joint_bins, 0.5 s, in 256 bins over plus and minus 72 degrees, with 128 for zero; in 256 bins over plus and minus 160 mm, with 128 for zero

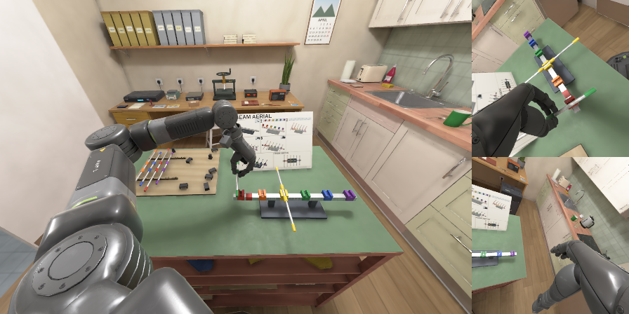R joints 130 28 -72 81 -92 109 -127, 444 -129 520, 0 0 -100, 100 0 0, 96, tips 15 -12 123, 21 106 124, 4 106 125, -13 107 122, -28 104 102. L joints 89 70 -78 108 96 -81 -15, 409 316 161, -18 26 -95, -57 76 31, 6, tips 15 -36 124, 24 -56 125, 6 -58 125, -10 -42 56, -22 -42 50. Torso joints 311. Base. Head 38 36. Camera 74 56 556, 62 50 -61, 62 -79 -2

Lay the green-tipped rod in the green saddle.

128 128 128 128 128 128 128 255 128 128 128 128 128 128 128 128 128 128 128 128 128 128 128 132 98 123 123 116 134 151 0 128 128 128 128 128 128 128 128 128 128 128 128 128 128 128 128 128 128 128 128 128
